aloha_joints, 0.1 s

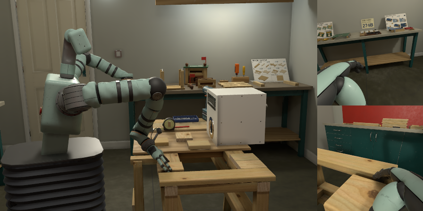R joints 106 33 -129 116 -151 113 13, 454 -233 798, 63 -19 -75, -25 -97 3, 81, tips 13 -15 101, 18 98 99, 3 96 102. L joints -39 128 25 96 -130 132 -21, 332 580 980, -1 62 -79, 100 1 0, 81, tips 13 31 89, 17 -110 90, 3 -111 91. Torso joints 198. Base. Camera 24 -1489 1337, 29 94 -20, 95 -30 -3
[-0.683, 2.240, 0.428, 1.677, -2.274, 2.306, -0.367, 1.00, 0.013, 0.031, 0.089, 0.017, -0.110, 0.090, 0.003, -0.111, 0.091, 1.842, 0.582, -2.246, 2.017, -2.642, 1.964, 0.234, 1.00, 0.013, -0.015, 0.101, 0.018, 0.098, 0.099, 0.003, 0.096, 0.102, 0.198, 0.000, 0.000, 0.000]

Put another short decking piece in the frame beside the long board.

[-0.683, 2.239, 0.429, 1.677, -2.274, 2.305, -0.367, 1.00, 0.013, 0.031, 0.089, 0.017, -0.110, 0.090, 0.003, -0.111, 0.091, 1.857, 0.535, -2.269, 1.985, -2.609, 1.999, 0.190, 1.00, 0.013, -0.015, 0.101, 0.018, 0.094, 0.101, 0.003, 0.096, 0.102, 0.198, 0.000, 0.000, 0.000]
